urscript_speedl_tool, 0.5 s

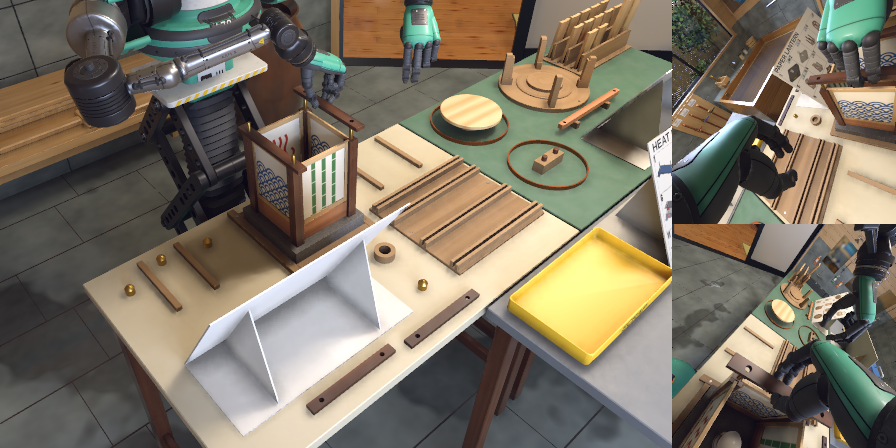R -25 683 1143, 3 100 0, 76 -2 65, 17, tips 15 29 125, 25 60 126, 6 61 125, -10 43 56, -22 42 51. L 162 659 1213, 0 100 0, -2 0 100, 24, tips 15 -27 124, 24 -66 126, 6 -66 125, -10 -41 66, -22 -39 60. Base. Camera 980, 0 67 74, 100 -1 0

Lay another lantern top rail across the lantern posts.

speedl(in_tool([-0.003, -0.001, 0.023, 0.03, -0.04, 0.02]), a=5) # right
rq_move(249) # right
set_thumb([0.000, 0.000, 0.000]) # right
set_index([0.000, 0.000, 0.000]) # right
set_middle([0.000, 0.000, 0.000]) # right
set_ring([0.000, 0.000, 0.000]) # right
set_little([0.000, 0.000, 0.000]) # right
speedl(in_tool([0.000, 0.000, 0.000, 0.00, 0.00, 0.00]), a=5) # left
rq_move(194) # left
set_thumb([0.000, 0.000, 0.000]) # left
set_index([0.000, 0.000, 0.000]) # left
set_middle([0.000, 0.000, 0.000]) # left
set_ring([0.000, 0.000, 0.000]) # left
set_little([0.000, 0.000, 0.000]) # left
set_base([0.000, 0.000, 0.000])
